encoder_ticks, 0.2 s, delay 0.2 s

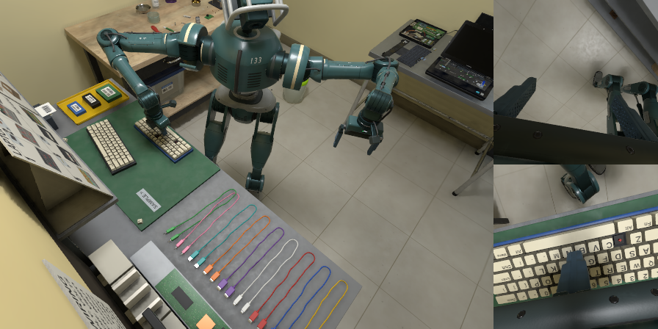R joints 95 78 -116 132 -93 75 81, 278 -286 854, -15 8 -99, 48 88 0, 0. L joints 32 101 -16 109 105 -103 16, 321 472 1068, 0 0 -100, 0 -100 0, 110. Torso joints 372. Base. Camera 1074 210 1825, -60 -8 -80, -24 97 8
3129,2939,732,3549,987,2905,2974,0,2413,3203,1871,3289,3244,880,2231,110,372,0,0,2048

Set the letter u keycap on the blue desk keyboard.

3163,2997,775,3467,1028,3009,2620,26,2411,3200,1877,3288,3243,877,2232,110,372,0,0,2048
